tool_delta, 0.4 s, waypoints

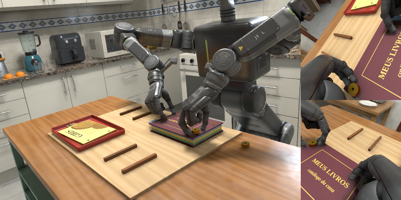R 29 340 919, 40 88 -26, -54 -1 -84, 31, tips 17 15 124, 16 78 125, 6 44 72, -10 40 64, -21 39 58. L 105 336 760, 1 100 0, 99 -1 14, 31, tips 15 -24 124, 24 -70 125, 6 -70 125, -10 -40 66, -21 -39 59. Base. Camera 395, -3 29 96, 99 12 0

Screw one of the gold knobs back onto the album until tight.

R499499504500500501501t498500500i500501500m500500499l500500500 L498499500501501429501t499500500i500500500m500500500r500500499l501500500 B500500500
